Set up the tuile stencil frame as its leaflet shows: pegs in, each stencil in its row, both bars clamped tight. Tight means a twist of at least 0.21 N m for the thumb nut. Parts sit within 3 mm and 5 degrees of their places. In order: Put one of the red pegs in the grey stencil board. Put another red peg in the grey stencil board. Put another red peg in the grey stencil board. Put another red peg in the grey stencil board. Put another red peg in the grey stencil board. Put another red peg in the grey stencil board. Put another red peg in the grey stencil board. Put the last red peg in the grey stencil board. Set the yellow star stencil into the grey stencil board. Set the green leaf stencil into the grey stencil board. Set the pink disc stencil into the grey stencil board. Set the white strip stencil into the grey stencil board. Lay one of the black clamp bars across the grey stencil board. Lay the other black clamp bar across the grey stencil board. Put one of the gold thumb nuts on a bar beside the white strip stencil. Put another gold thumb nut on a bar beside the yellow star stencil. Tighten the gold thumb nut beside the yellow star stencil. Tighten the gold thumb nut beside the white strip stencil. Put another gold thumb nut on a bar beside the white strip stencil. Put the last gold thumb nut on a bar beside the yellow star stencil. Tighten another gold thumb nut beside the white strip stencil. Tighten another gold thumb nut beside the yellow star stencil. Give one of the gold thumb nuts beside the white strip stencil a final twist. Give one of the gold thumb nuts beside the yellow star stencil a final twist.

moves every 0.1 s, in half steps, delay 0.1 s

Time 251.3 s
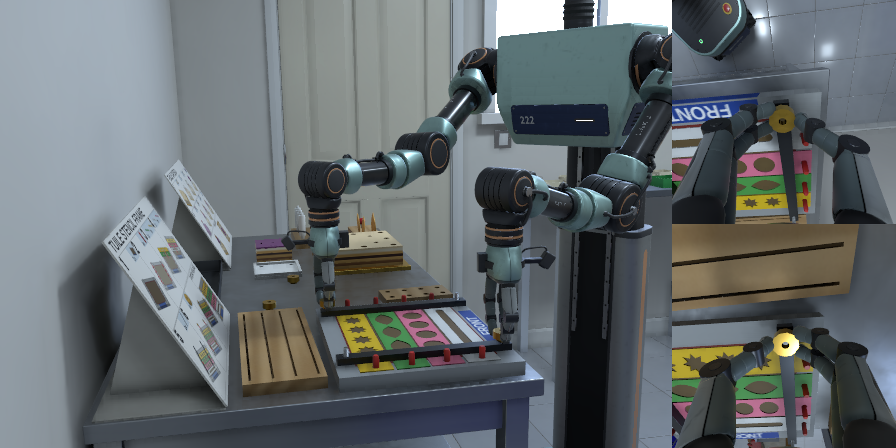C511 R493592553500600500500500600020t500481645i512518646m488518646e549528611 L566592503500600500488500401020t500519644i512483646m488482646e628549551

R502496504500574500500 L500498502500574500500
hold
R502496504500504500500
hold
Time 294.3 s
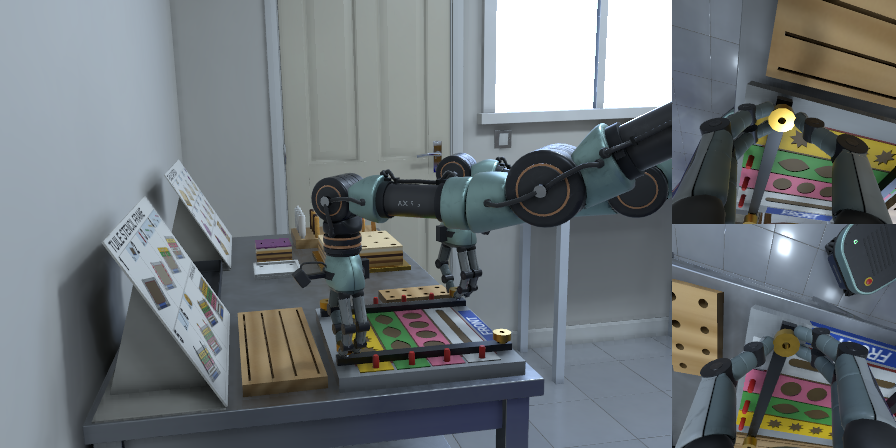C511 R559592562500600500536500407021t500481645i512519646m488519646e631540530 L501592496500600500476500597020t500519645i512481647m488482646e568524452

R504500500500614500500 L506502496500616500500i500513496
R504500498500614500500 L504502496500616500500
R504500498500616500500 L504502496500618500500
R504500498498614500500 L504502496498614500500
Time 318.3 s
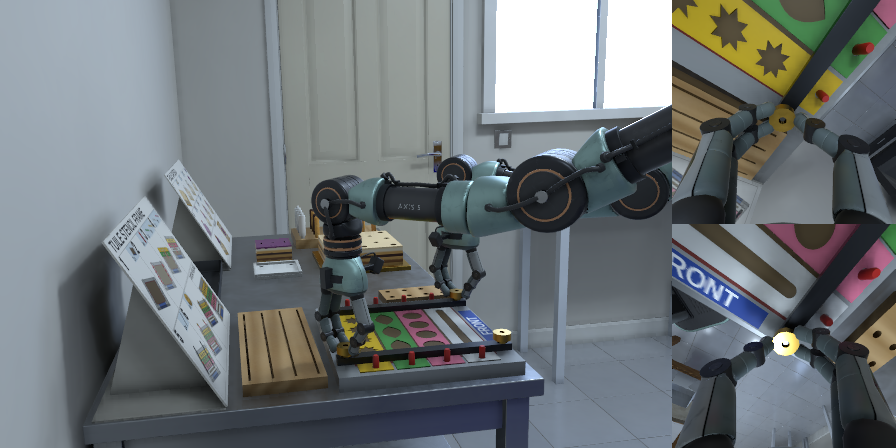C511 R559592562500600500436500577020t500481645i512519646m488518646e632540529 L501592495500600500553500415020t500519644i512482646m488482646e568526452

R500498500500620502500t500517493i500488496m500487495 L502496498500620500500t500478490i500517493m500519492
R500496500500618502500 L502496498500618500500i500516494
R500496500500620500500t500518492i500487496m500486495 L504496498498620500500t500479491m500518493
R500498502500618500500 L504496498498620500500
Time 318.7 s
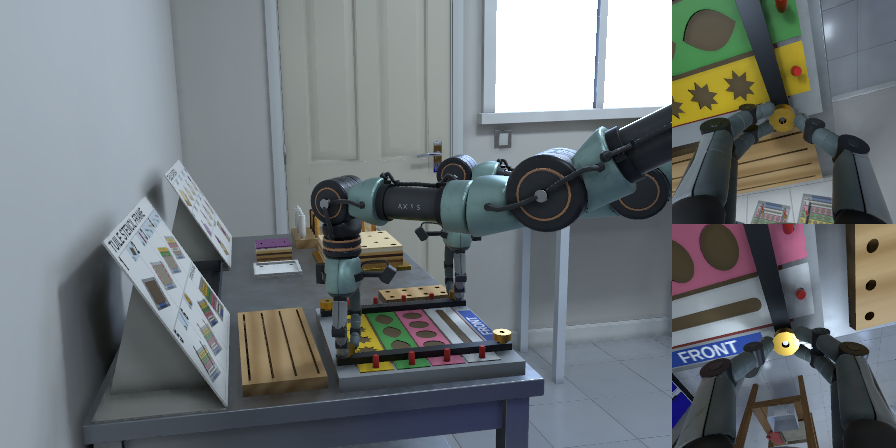C511 R559592561500600500517500599020t500481645i512519646m488518646e632540529 L501592495500600500470500405020t500519644i512482646m488482646e568525452

R500498502500618500500 L504496498500618500500
R502496502500618500500 L504496498500618500500
R502496502500620500500 L504496498500620500500
R502498502500618500500 L504496498500618500500
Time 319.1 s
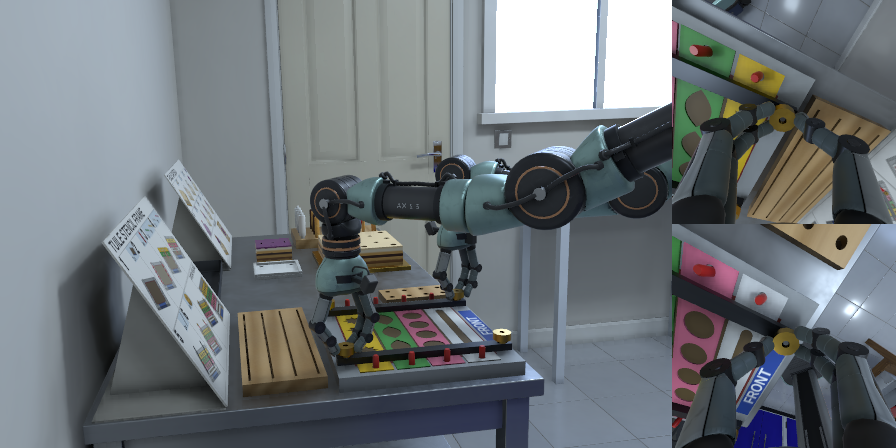C511 R558592561500600500585500552020t500481645i512519646m488518646e631540529 L501592495500600500408500460020t500519644i512482646m488482646e568525452

R502498502500610500500 L504496498500610500500
R504496502502572500500 L504496498500572502500t500482492i500513495m500515494
Lt500480492i500515495m500517494
R504498500500504500500 Lt500482493i500513496m500515495
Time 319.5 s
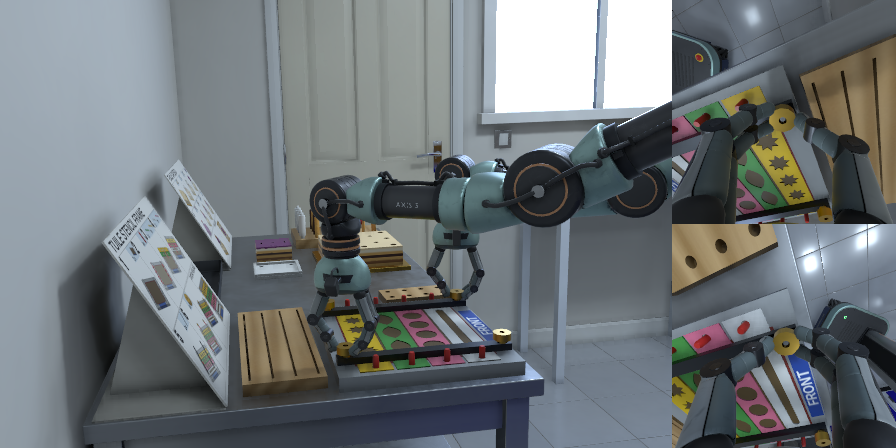C511 R558592562500600500598500482020t500481645i512519646m488518646e631540529 L501592496500600500405500531020t500519644i512482646m488482646e568524452

L504496498500500500500t500486495i500510497m500512496
Lt500484494i500511496m500514495
Lt500486495i500510497m500512496
Rt500513495i500490497m500490497 Lt500490497i500507498m500509497
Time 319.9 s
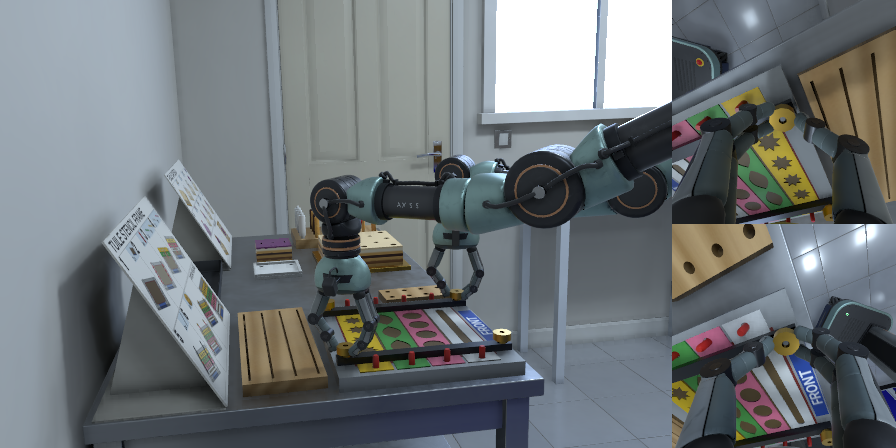C511 R558592562500600500598500480020t500481645i512519646m488518646e631540529 L501592496500600500406500533020t500519645i512482646m488482646e568524452

R504496500500496500500t500505499i500497499m500496499 L504498496500496500500t500497499i500502499m500503499
R504496500500490500500t500499500i500501500m500501500 L504498496500488500500t500501500i500499500m500499500
R502498500500472502500t500498500i500502500m500502500 L504498498500470500500t500502500i500498500m500498500
R502498500500448502500t500497499i500503500m500503500 L504498498500450500500t500503500i500497500m500497500
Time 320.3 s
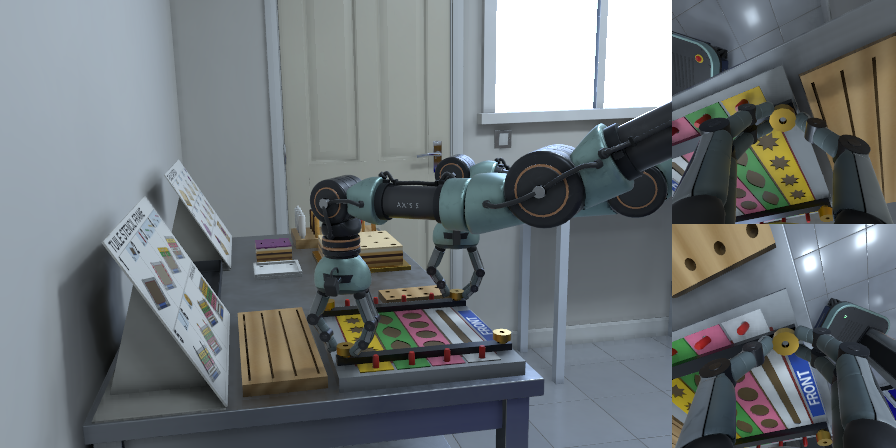C511 R558592562500600500599500486023t500479646i512520646m488520647e631540529 L501592495500600500404500527024t500521645i512481646m488480647e568524452

R502498498500420500500i500503500m500503500 L504496498500422502500i500497500
R502498496502396500500i500502500 L504496496500396502500
R502498496502384500500t500499500 L506498496500384500500i500498500m500498500
R504498496500380500500t500499501i500501500 L506498496500380500500t500501500m500498500
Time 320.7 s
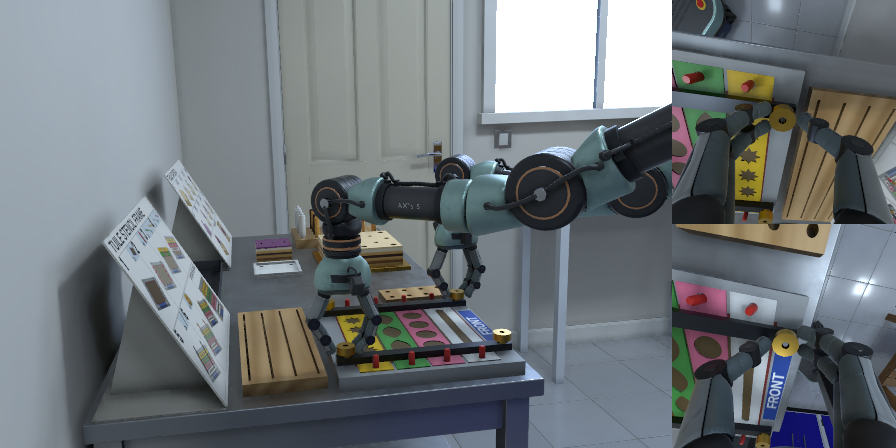C511 R558592562500600500589500546029t500477645i512523646m488523647e631540529 L501592495499600500406499466029t500524645i512478646m488478647e568525452

R504498498500382500500t500498501m500501500 L504496498500382500500
R504498500500382500500 L504496498500382500500i500499500
R504498500500382500500 L504496498502382500500
R504496498500382500500 L506498498500382500500
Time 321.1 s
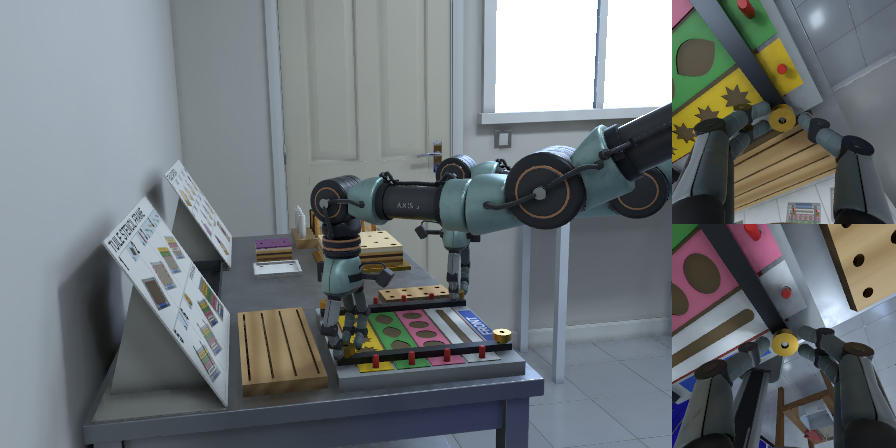C511 R559592562500600500524500597031t500475646i512523646m488524647e632540529 L501592495500600500463500407031t500524645i512477646m488476647e568525452

R504498498500380500500 L506498498500382500500
R504498498500380500500 L506496498500380502500
R504498500500380500500 L506496498500380502500
R504498500500382500500 L504496500500380500500
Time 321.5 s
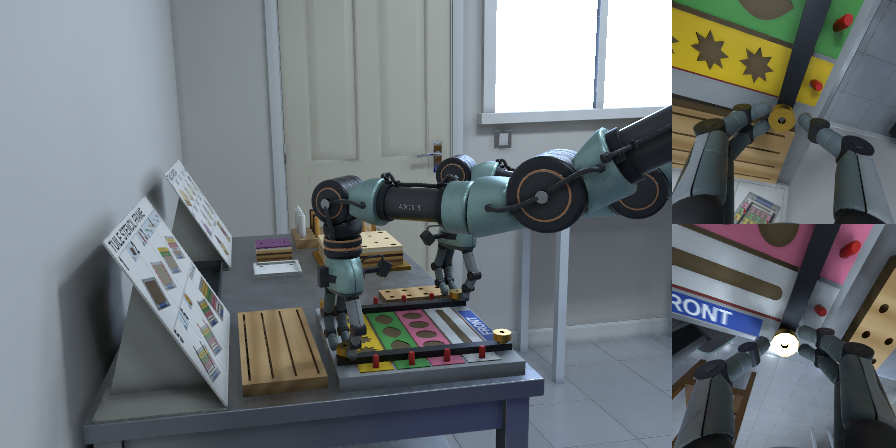C511 R559592562500600500442500582031t500475646i512523646m488524647e632540529 L501592495500600500546500411031t500524645i512476646m488476647e569526452

R504498500500382500500 L504496500502380500500
R502498500500380500500 L504496500500380500500
R502498500500380502500 L504498498500382500500
R502496500500380502500 L502496500500382502500
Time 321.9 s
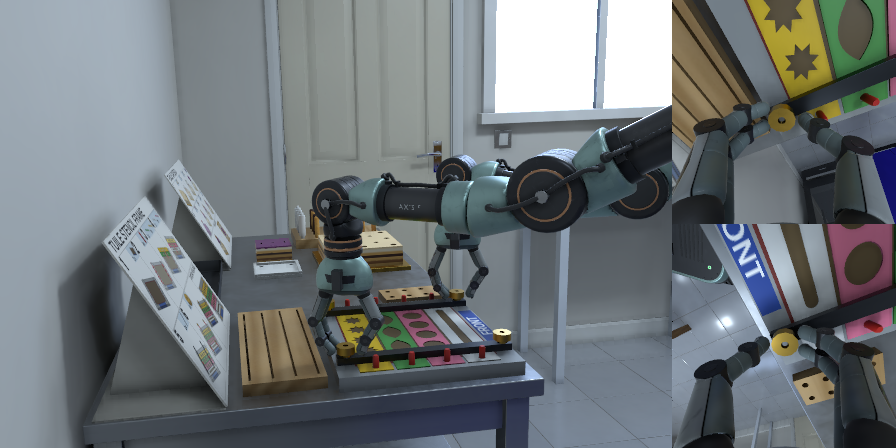C511 R559592562500600500400500510031t500475646i512523646m488524647e632540529 L501592495500600500597500477031t500524645i512476646m488476647e569526452

R504498500502382500500 L504498498500382502500
R502496500502382500500 L504496500500380500500
R502498500500384500500 L504496500500382500500
R500498500500382500500 L502498498500382500500
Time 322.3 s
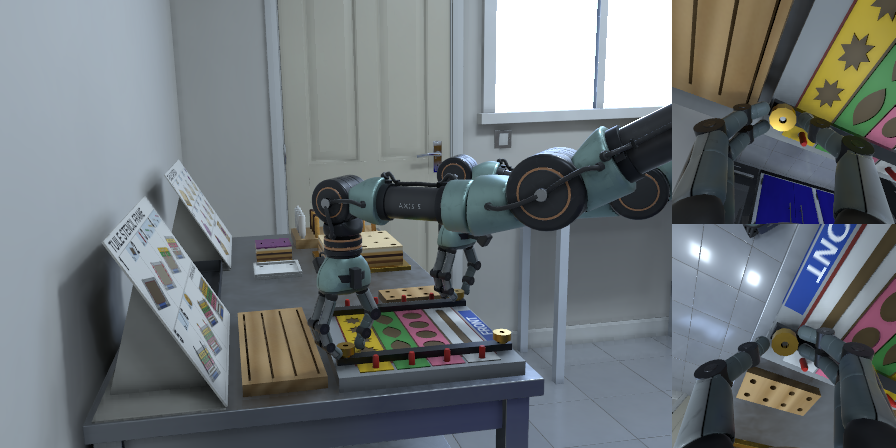C511 R559592562500600500427500431031t500475646i512523646m488524647e632540529 L501592496500600500581500559031t500524645i512476646m488476647e568525452

R500498500500382500500 L504498498500384502500
R502498500500382500500 L502496498500382502500
R502498500502382500500 L504496498500382500500
R502498498502380500500 L502496498500380500500
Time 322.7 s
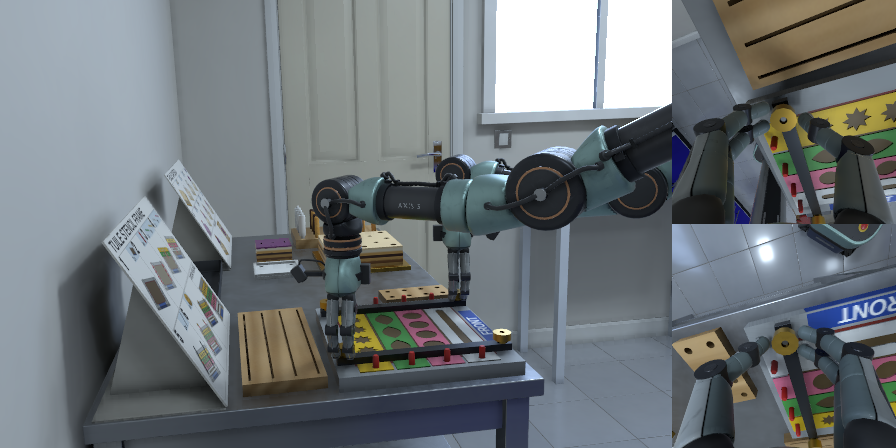C511 R559592562500600500504500400031t500475646i512523646m488524647e632540529 L501592496500600500509500600031t500524645i512476646m488476647e568525452

R502498498500384500500 L504498498500384500500
R502498498500392500500 L504498498500392502500
R502496500500428500500 L504498498500428502500
R502496498500472500500 L504496498500472500500
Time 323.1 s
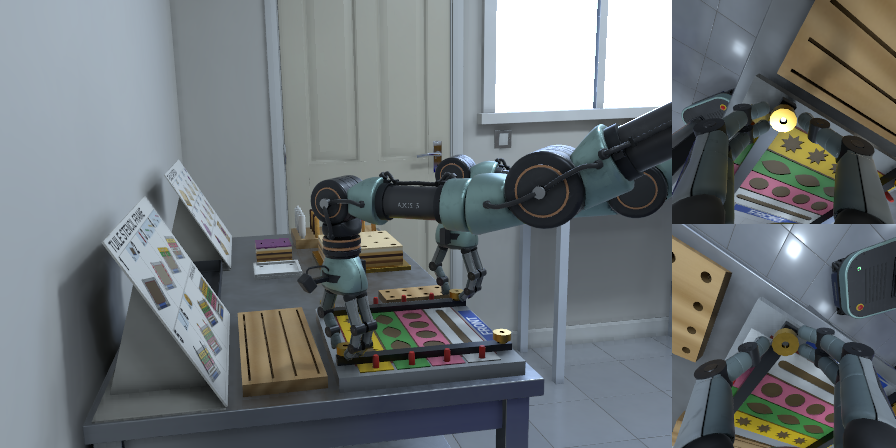C511 R559592562500600500574500433031t500475646i512523646m488524647e631540529 L501592496500600500435500576031t500524645i512476646m488476647e568524452

hold
hold
R502498500500504502500t500504500i500496500m500496500 L504498498500504500500t500496500i500503500m500504500
R502498500500510502500t500505500m500495500 L504496498500512500500i500504500m500505500
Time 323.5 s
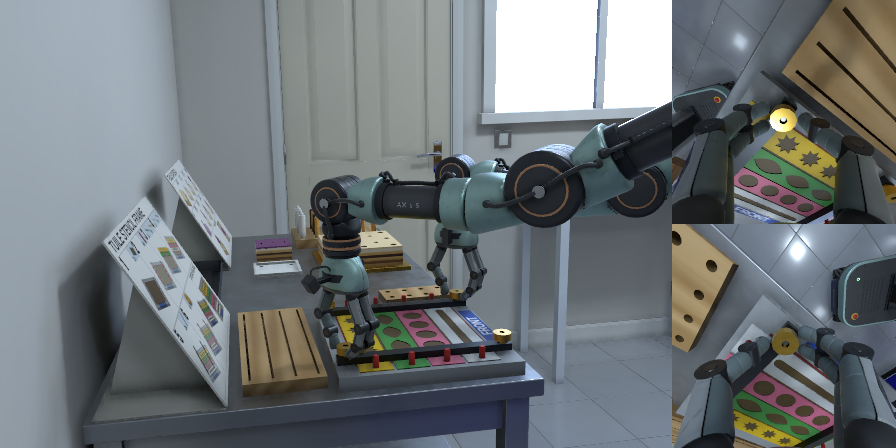C511 R558592562500600500578500437031t500475646i512523646m488524647e631540529 L501592496500600500432500573031t500524645i512476646m488476647e568524452

R504498500500530500500t500505500i500496500m500495500 L504496498500530500500t500496500m500505500
R504498498500552500500t500505500i500496500m500495500 L504496498500550500500t500501500i500504500m500505500
R504498498500578500500t500506498i500497499m500495498 L504498498500578500500t500501500i500504500m500505500
R504498498500600500500t500518492i500487495m500486494 L504498498502600500500i500504500m500499500
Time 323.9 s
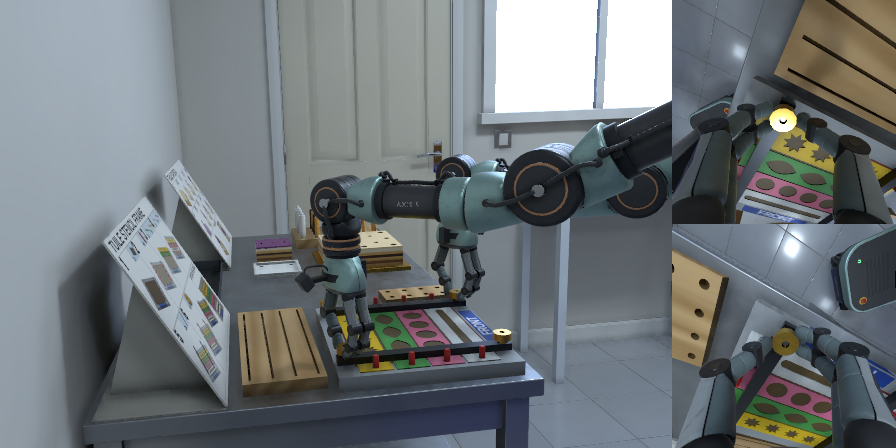C511 R559592562500600500558500419023t500479646i512520647m488520647e632540529 L501592496500600499453501588025t500522645i512480646m488481647e568524452

R504498500500610500500t500529484i500479491m500478490 L504496498502610500500t500493498i500504499m500504498
R504498500500614500500t500531483i500477490m500477490 L504496498500612500500t500480492i500513495m500514494
R504498498500614500500t500531483i500477490m500476490 L506498498500614502500t500470485i500522490m500524489
R504496498500614500500i500476490 L506496496500614500500t500471485i500522490m500524489
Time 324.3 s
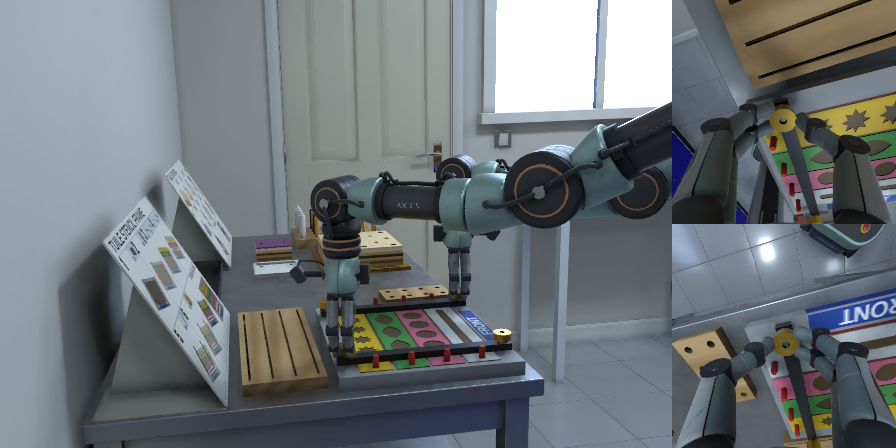C511 R559593562500600500484500401019t500482645i512518646m488518646e632540529 L501592496500600500529500596020t500520645i512483646m488482646e568524452

R504496498500612500500 L506496496500612500500m500525489
R502496498500614500500 L504496496500614500500t500475488i500519492m500522491
R502496498500614502500 L504496496500612500500t500472486i500522491m500524490
R502496498500612502500 L504496496500610500500t500471485i500523490m500525489
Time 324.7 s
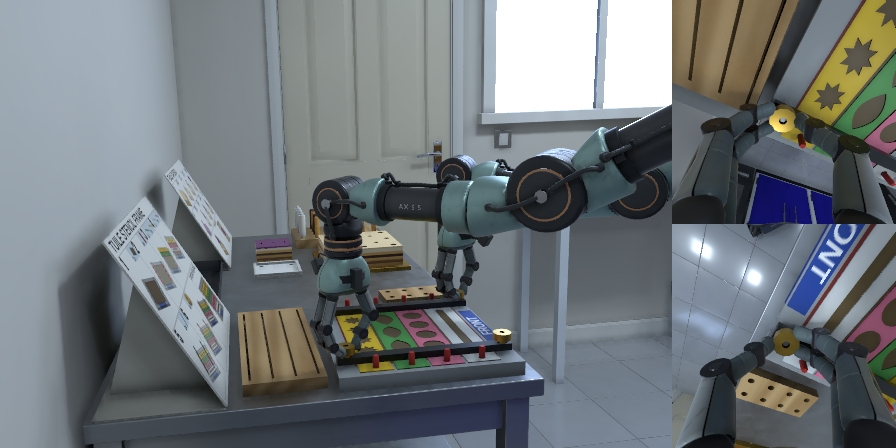C511 R559593562500600500418500443019t500482645i512518646m488518646e632540529 L501592496500600500589501545019t500519644i512483646m488483646e569526452

R502496498500614500500 L504496496500614500500t500476488i500519492m500521491
R500496498500612500500 L504496496500612498500t500477490i500518493m500521492
R500496498500614500500 L504496496500612498500t500474487i500520491m500523490
R500496498500614502500 L504496496500614500500t500476489i500518492m500521491
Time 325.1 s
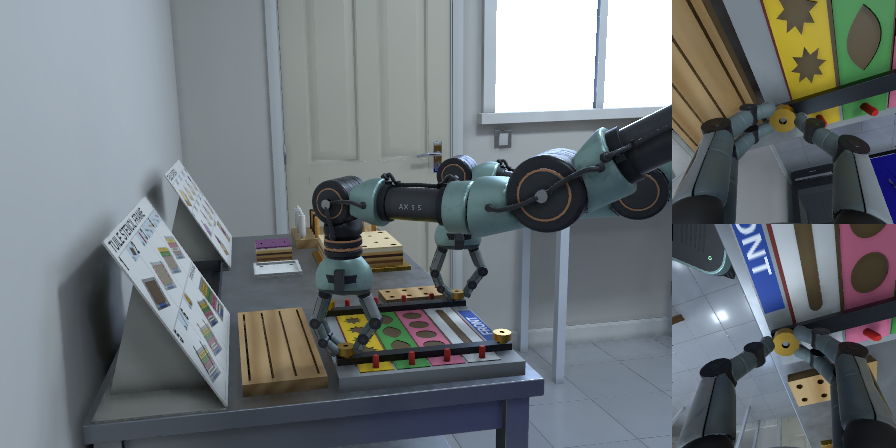C511 R559593562500600500402500521019t500482645i512518645m488518646e632540529 L501592495500600500594500467019t500519644i512483646m488483646e569526452

R500496498500612500500 L504496496500612500500t500473487i500521491m500523490
R500496500500614500500 L502496496500614500500t500479491i500517494m500519493
R500496500500614500500 L502496496500612500500t500477489i500518492m500521491
R500496500500606502500 L502496496500604500500t500477490i500518493m500520492
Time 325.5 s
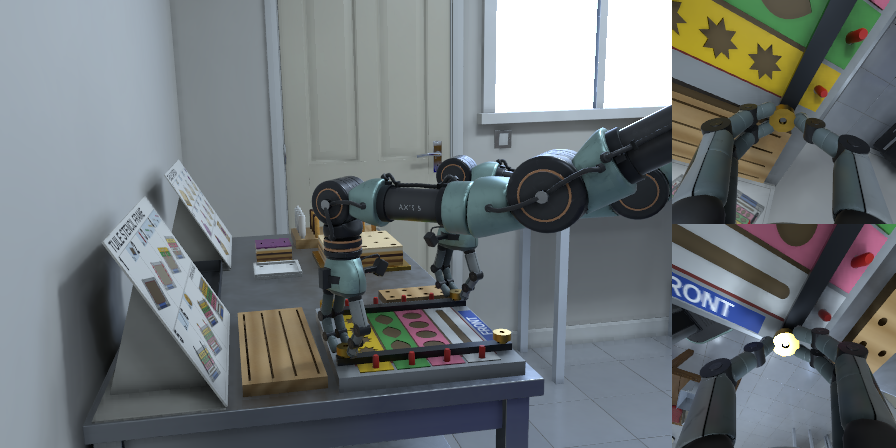C511 R559593561500600500448500585019t500482645i512518645m488518646e632540529 L501593495500600500541500409019t500519644i512483646m488483646e569526452

R502496500500570502500 L502496496498568500500t500480492i500516494m500519493
R502496500500528500500 L504496496498528500500t500477489i500519492m500521491
Lt500474487i500521491m500523490
L504496496500500500500t500471484i500523489m500526488
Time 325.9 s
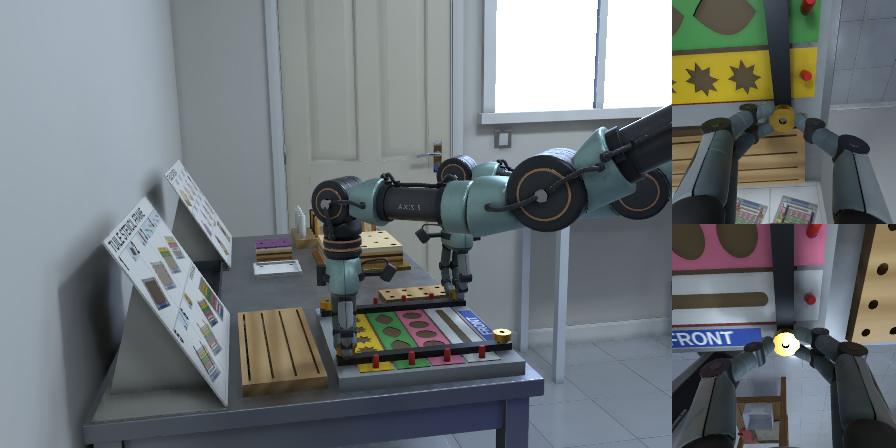C511 R559593561500600500486500599019t500482645i512518645m488518646e632540528 L501593495500600500502500400020t500519644i512483646m488483646e568525452

R502496500500504500500 L504496496500502500500
R502496500500512500500 L504496496500512500500t500471485
R502496500500520502500 L502496498500526500500
R502496500500526502500 L502496498500534500500
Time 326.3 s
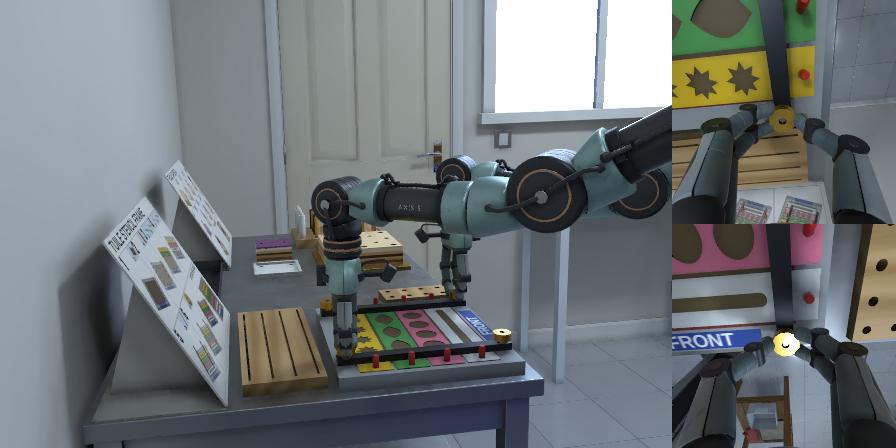C511 R559593561500600500491500600019t500482645i512518645m488518646e632540529 L501593495500600500496500400019t500519644i512483646m488483646e568526452

R502496500500526500500 L504496498500536500500
R502496502500518500500 L504496496500534500500
L502496496500534500500
L502496498498534502500
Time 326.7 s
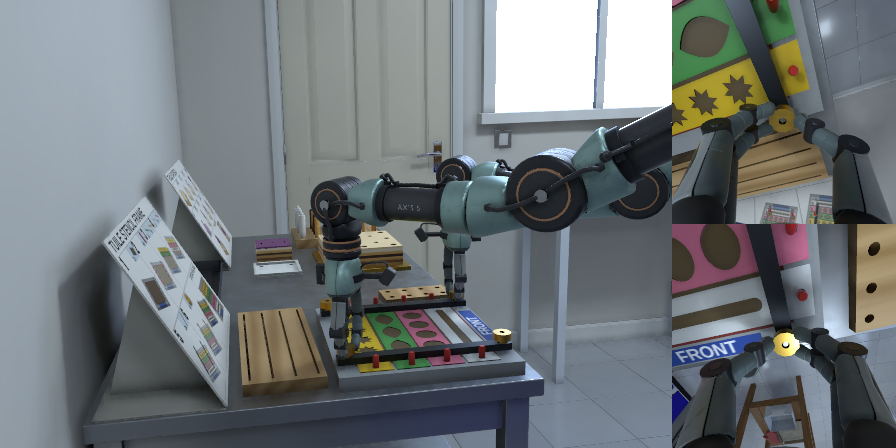C511 R559593561500600500504500600019t500482645i512517645m488518646e632540529 L501593495500600501471501404019t500519644i512483646m488483646e568525452

L504496498498534502500
L504496498500526500500
L502496498500518500500
L504496498500512500500
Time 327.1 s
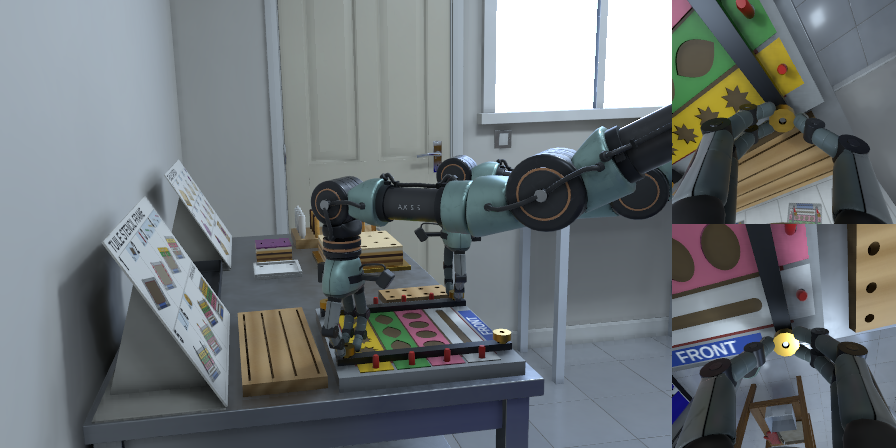C511 R559593561500600500504500600019t500482645i512517645m488518646e632540529 L501593495500600500452500412019t500519644i512483646m488483646e568525452

L504496498500512500500
L504496498500512500500
L504496498498512500500
hold
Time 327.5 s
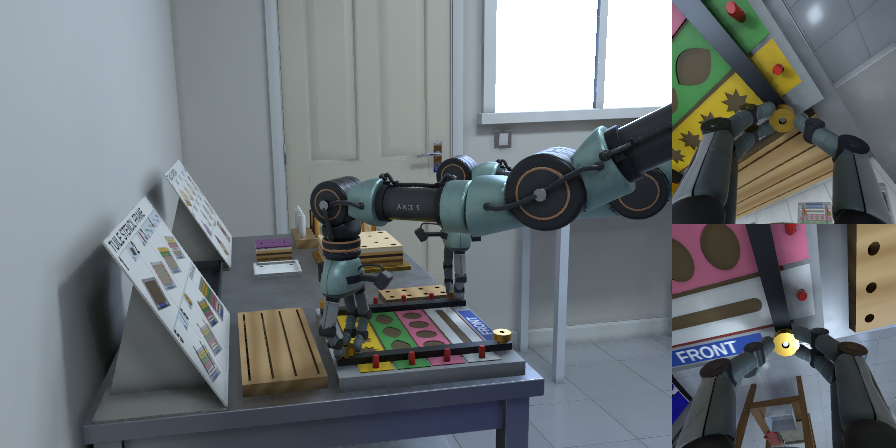C511 R559593561500600500504500600019t500482645i512517645m488518646e632540529 L501593495500600501445501417019t500519644i512483646m488483646e568525452

hold
L504496498500516502500
L504496498500530502500
L502496498500536500500
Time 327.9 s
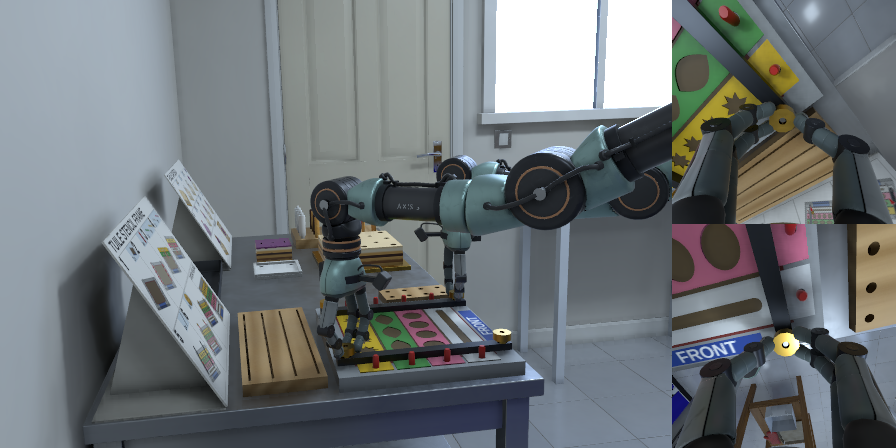C511 R559593561500600500504500600019t500482645i512517645m488518646e632540529 L501593495500600500438500422019t500519644i512483646m488483646e568525452

L502496498500536500500
L504496498500536500500
L504496498500536502500
L504496498500536500500
